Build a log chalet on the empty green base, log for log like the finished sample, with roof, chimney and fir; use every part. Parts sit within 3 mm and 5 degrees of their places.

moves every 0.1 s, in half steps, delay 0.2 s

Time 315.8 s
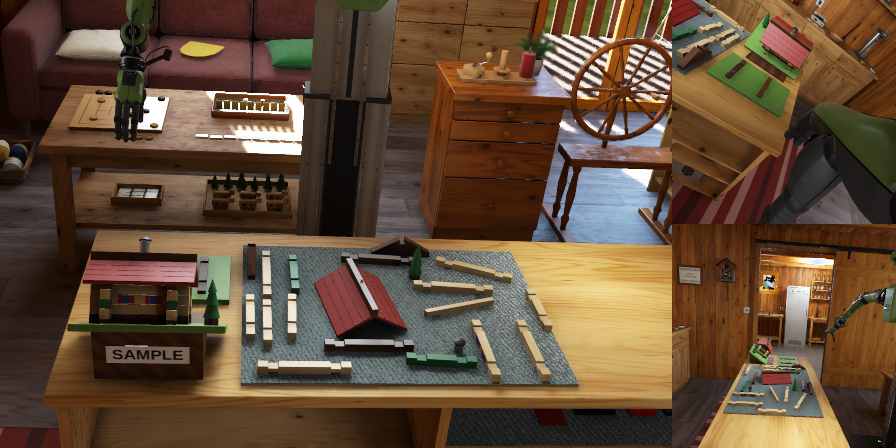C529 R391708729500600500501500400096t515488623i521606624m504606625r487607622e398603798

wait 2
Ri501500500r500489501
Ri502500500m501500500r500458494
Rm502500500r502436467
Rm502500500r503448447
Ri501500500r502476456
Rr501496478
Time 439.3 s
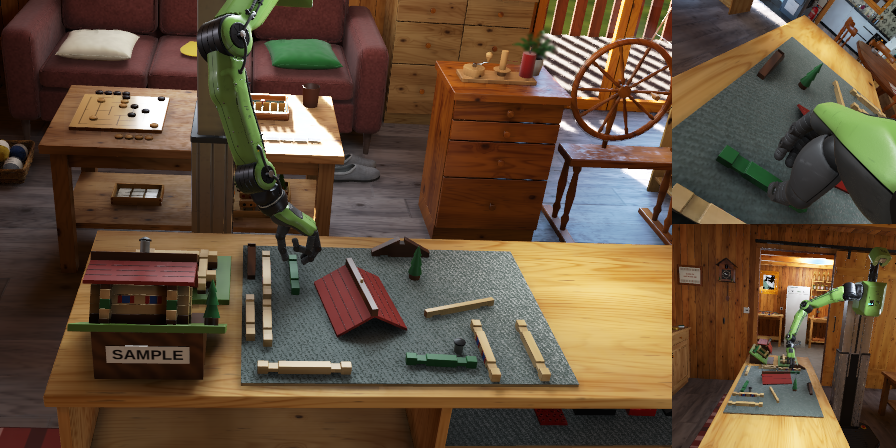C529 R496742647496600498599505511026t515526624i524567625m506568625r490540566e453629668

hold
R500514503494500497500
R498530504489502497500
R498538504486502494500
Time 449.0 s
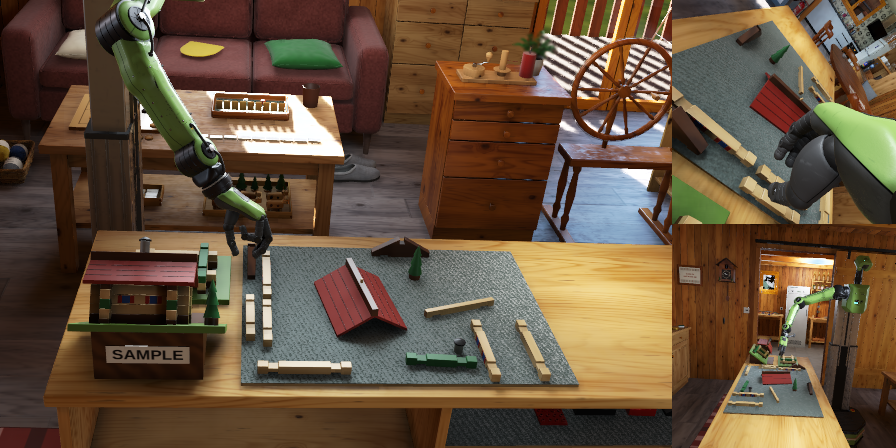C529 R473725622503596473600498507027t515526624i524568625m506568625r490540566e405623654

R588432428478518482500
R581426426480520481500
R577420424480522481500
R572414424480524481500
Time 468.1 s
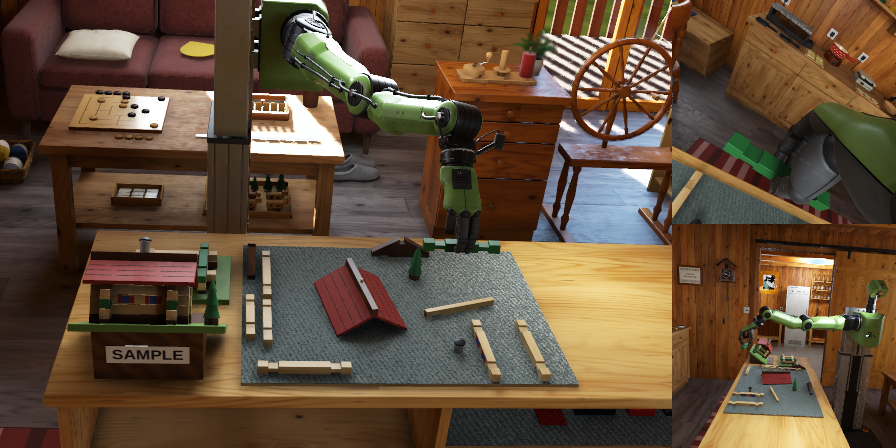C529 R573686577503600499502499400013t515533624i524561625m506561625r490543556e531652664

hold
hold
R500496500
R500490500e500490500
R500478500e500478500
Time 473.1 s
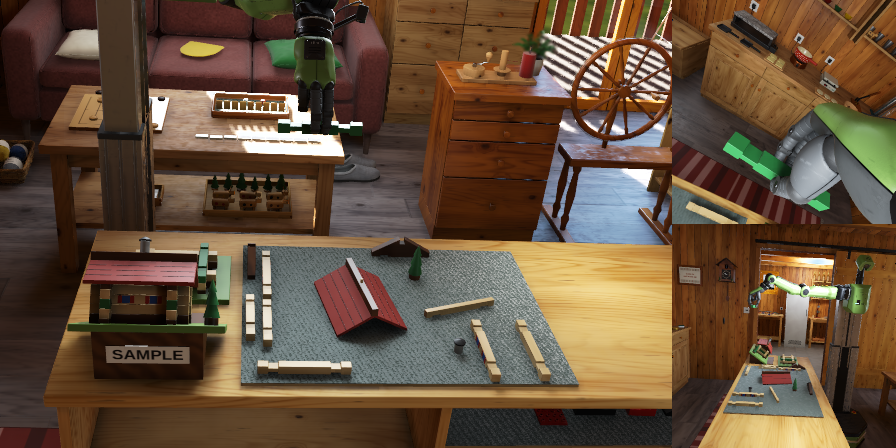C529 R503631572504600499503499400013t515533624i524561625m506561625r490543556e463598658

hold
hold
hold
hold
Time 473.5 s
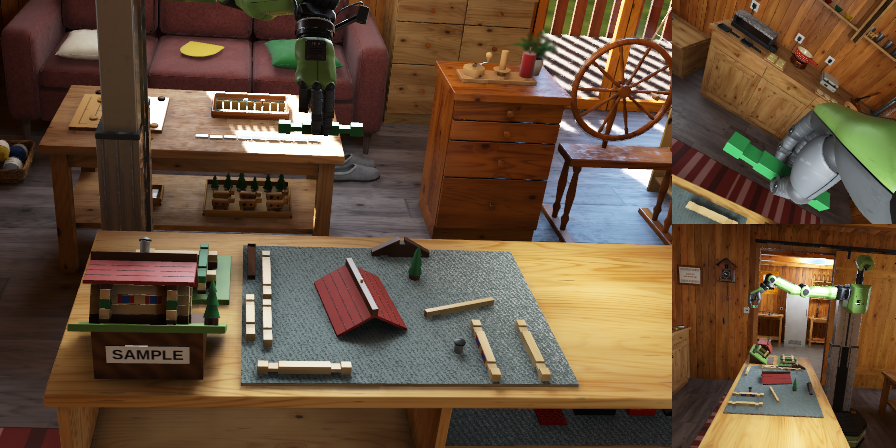C529 R505631572503600499503499400013t515533624i524561625m506561625r490543556e462598658

hold
hold
hold
hold
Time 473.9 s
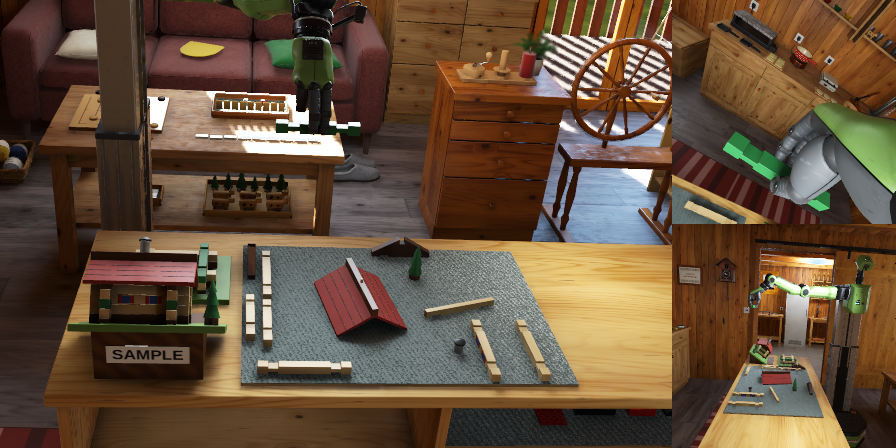C529 R503631572503600499503499400013t515533624i524561625m506561625r490543556e462598658

R504508486489496502500
R510518469476492506500
R513526464469490507500
R517526463469488507500
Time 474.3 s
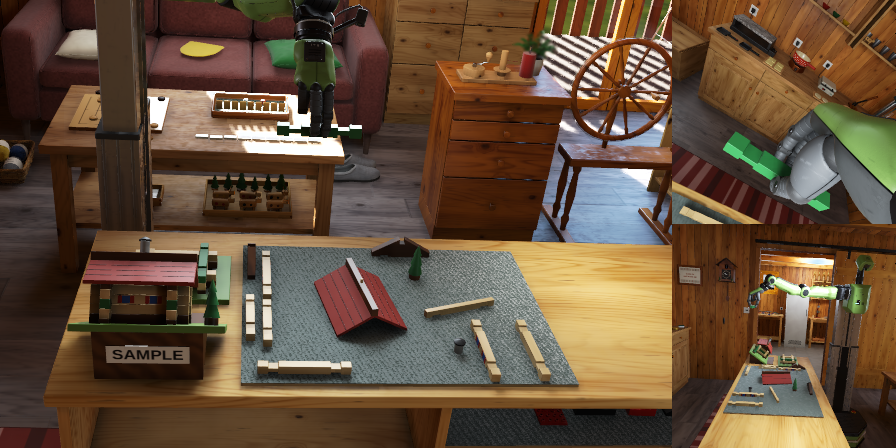C529 R504632571503600496504496400013t515533624i524561625m506561625r490543556e462599658

R522532461461482508500
R525538462456476511500
R527544467456470511500
R528546477460466509500
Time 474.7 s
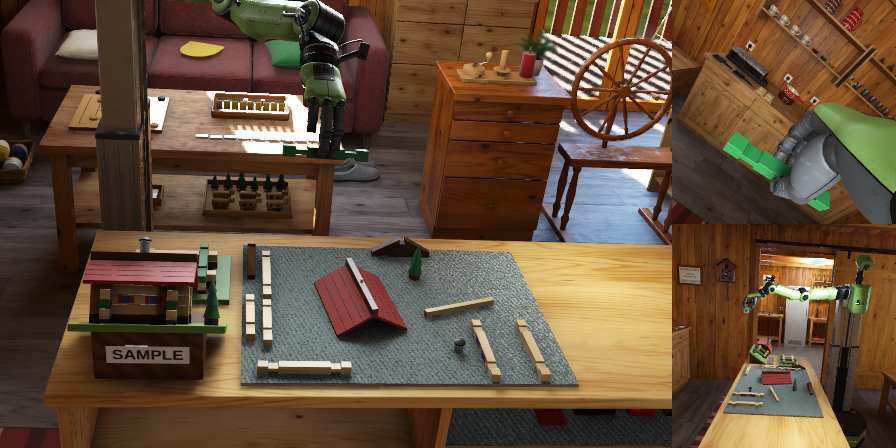C529 R507638562499596472514473405013t515533624i524561625m506561625r490543556e461606658

R529550487466462510500
R526552498468460510500
R519558509473460509500
R513562518478458509500
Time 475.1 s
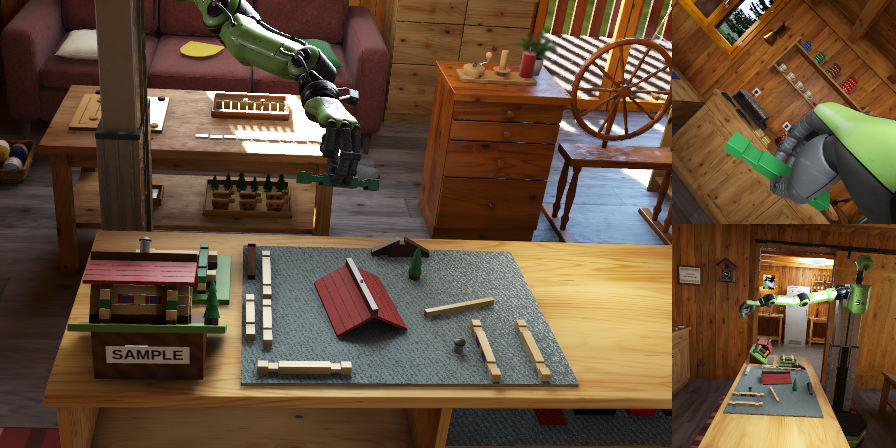C529 R514649555503582443542448426013t515533624i524561625m506561625r490543556e457616658

R509568527482454510500
R503576536487452512500
R495584545491452511500
R486588553497452511500
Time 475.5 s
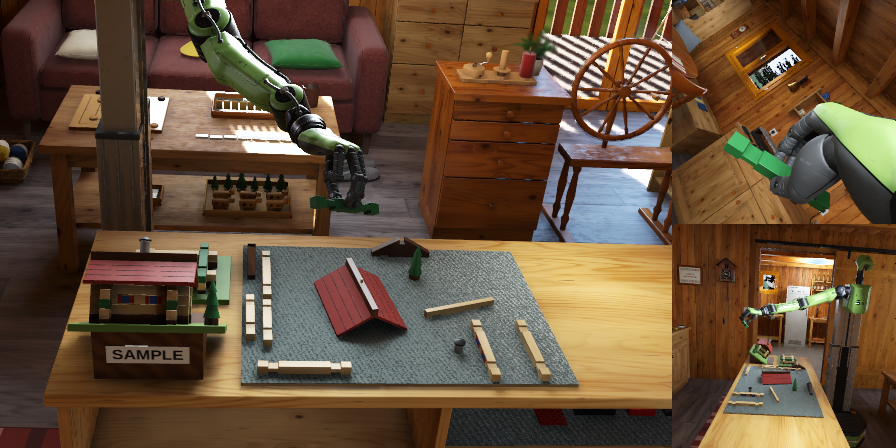C529 R517662559517573434566442452013t515533624i524561625m506561625r490543556e449624658

R473588560501452513500
R460584563504452513500
R449580565506454513500
R441576569511458515500
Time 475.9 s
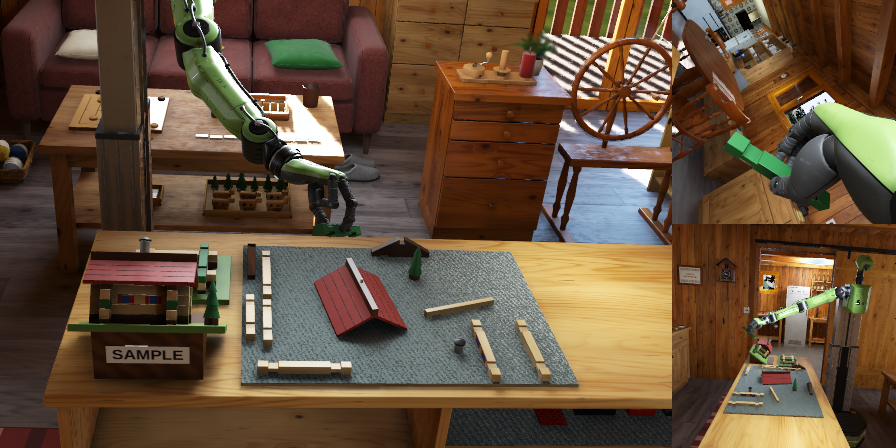C529 R514680571532574441583448479013t515533624i524561625m506561625r490543556e440630658

R434572570513460515500
R426566570516462515500
R416560571519464515500
R412552572522466515500
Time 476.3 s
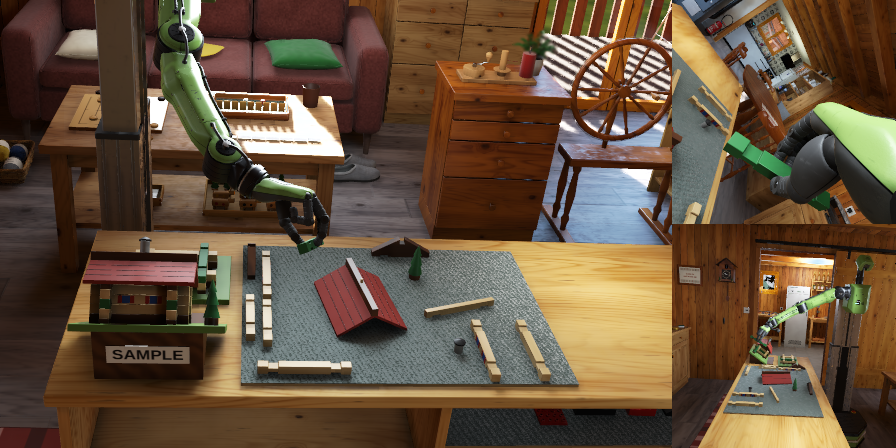C529 R501696585540581458590457503013t515533624i524561625m506561625r490543556e430632658

R405544570523468514500
R399538570525470515500
R395530569526472517500
R392520568526474517500
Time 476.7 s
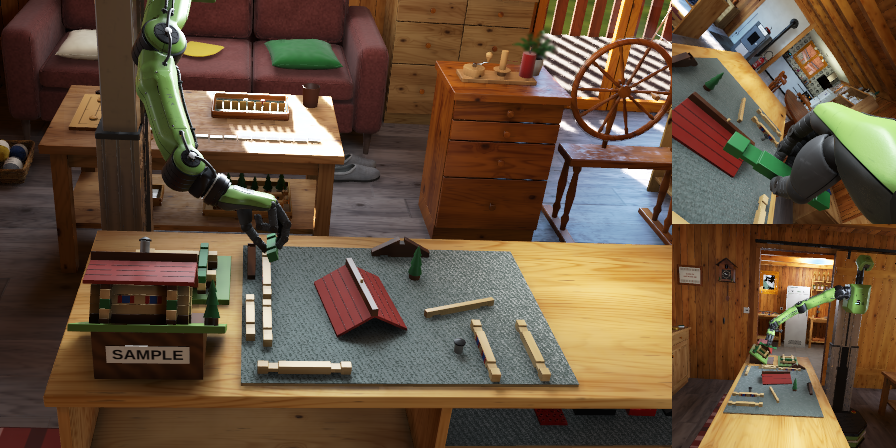C529 R482708601539590481592465519013t515533624i524561625m506561625r490543556e421632657

R389512565527476518500
R388504564529478517500
R388496561529480517500
R387490560529482517500
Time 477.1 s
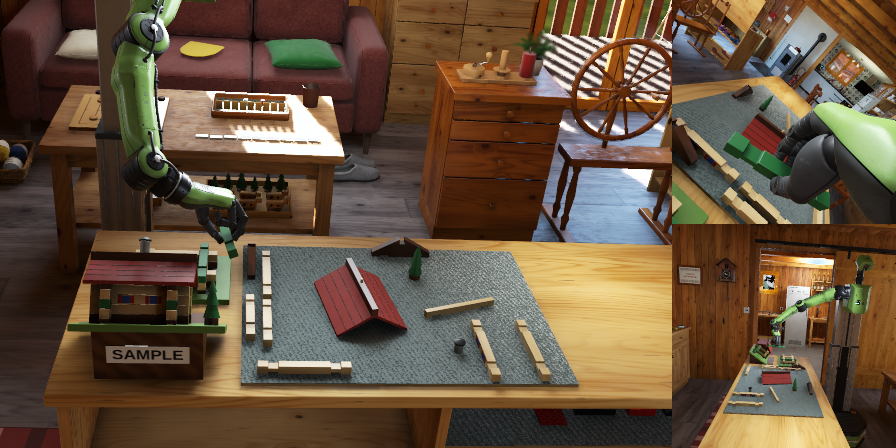C529 R458712615528596505591472530013t515533624i524561625m506561625r490543556e412630657

R387482557529484517500
R390476554530486518500
R401474549527490518500
R417480540522494515500
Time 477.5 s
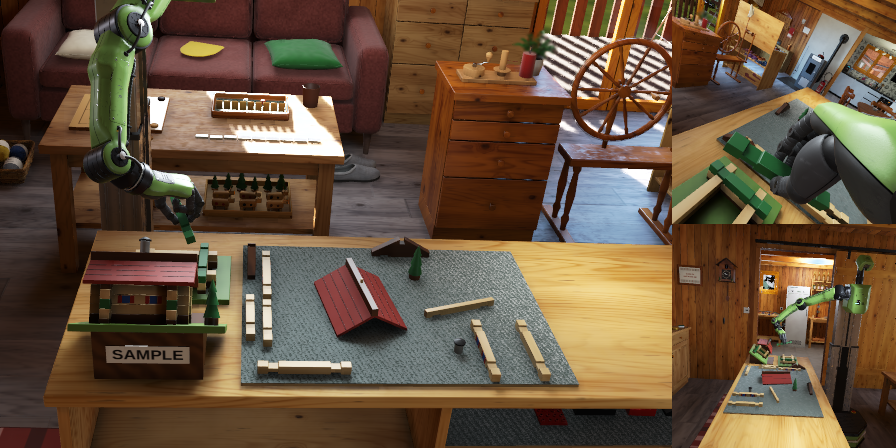C529 R434710628515595527590475536013t515533624i524561625m506561625r490543556e404626657

R446504527509500513500
R472532517498508513500
R495568510485516516500
R508596506474524519500
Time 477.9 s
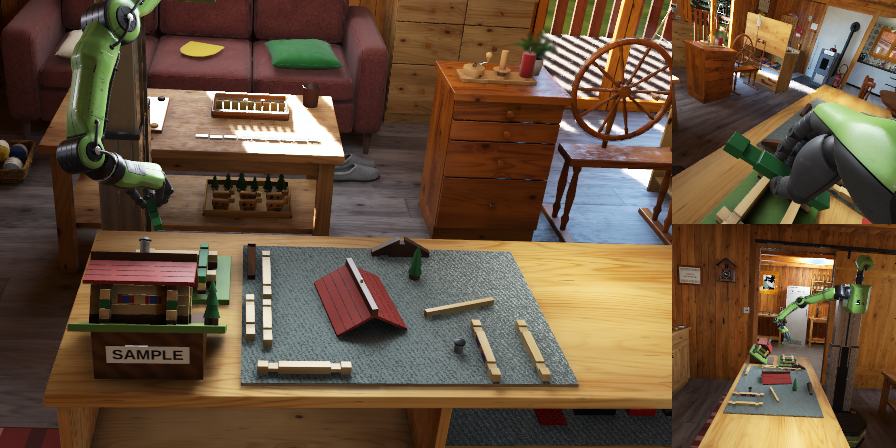C529 R418709635505592538592481535013t515533624i524561625m506561625r490543556e397622657

R513602505468526521500
R508592503468524521500
R493576501471520513500
R480562499476516503500
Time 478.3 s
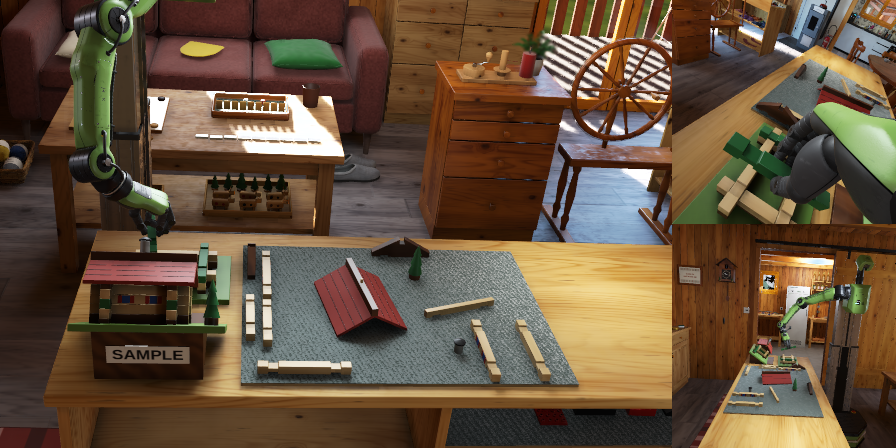C529 R419725636498597524597497523013t515533624i524561625m506561625r490543556e393623659

R482548501483508496500
R490534501488504492500
R497518500493500493500
hold
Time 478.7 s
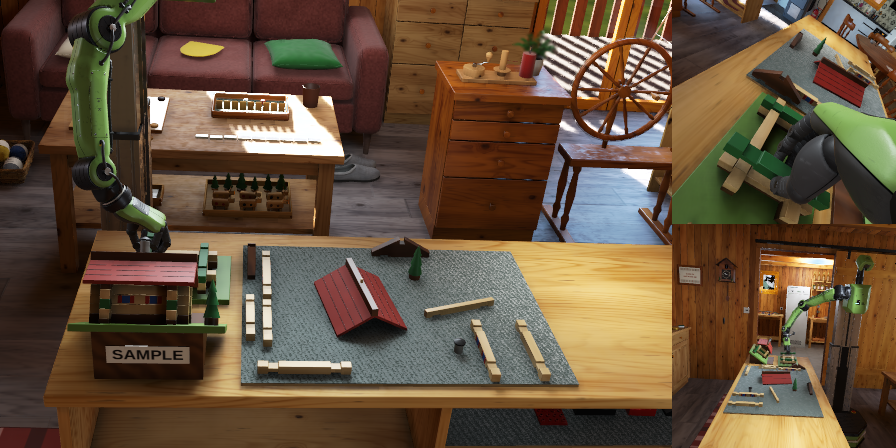C529 R416739636495600507599504511013t515533624i524561625m506561625r490543556e389629664

hold
R500500500
hold
R501500501500502503500
R501500501498502504500
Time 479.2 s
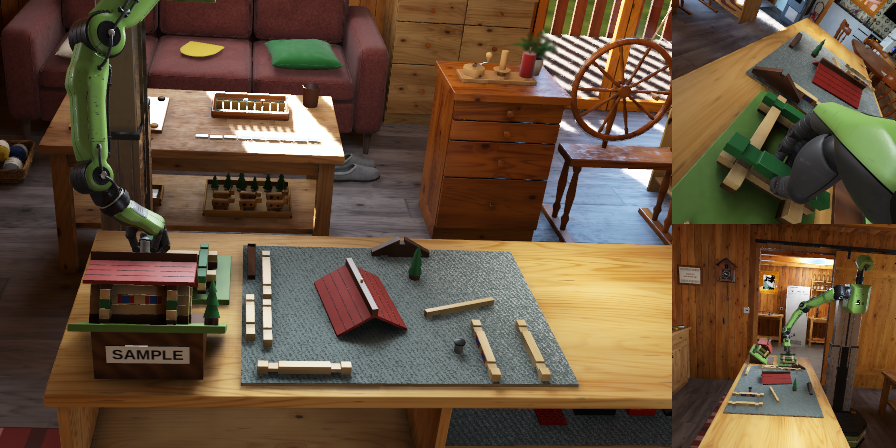C529 R416741636498600505599501511013t515533624i524561625m506561625r490543556e388633666

R501504501
R500508503497500497500
R499510501
R499508501497500497500
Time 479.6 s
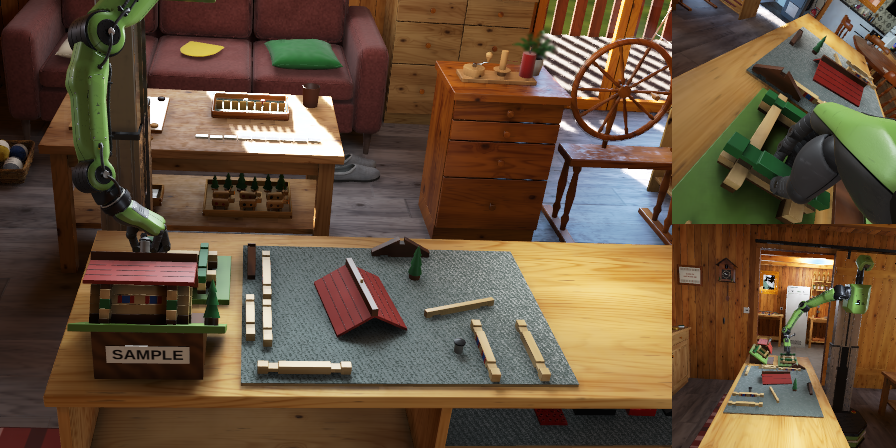C529 R416741636497600504599503510013t515533624i524561625m506561625r490543556e388632666

R499510501497500497500
R500510500497502497500
hold
hold
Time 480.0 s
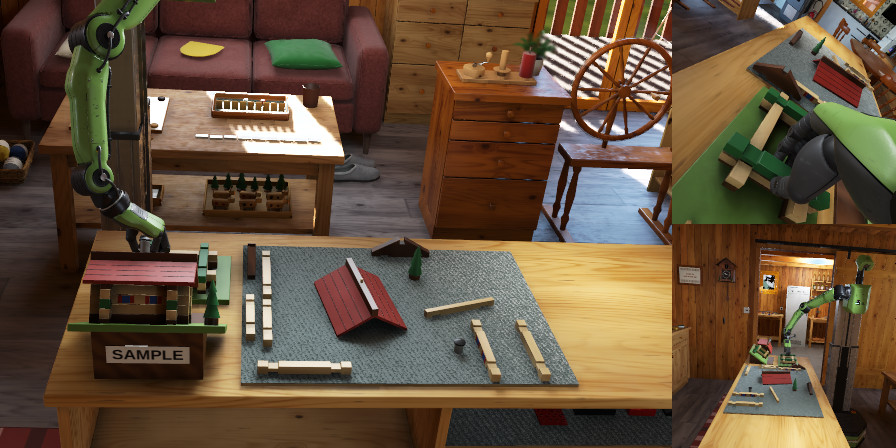C529 R416743636499600502599501510013t515533624i524561625m506561625r490543556e387635667

hold
Rt500506498i500497499m500497499
Rt500499500i500499500m500499500
Rt500498500i500502500m500502500
Rt500498500i500503500m500503500
Rt500498500i500504500m500504500
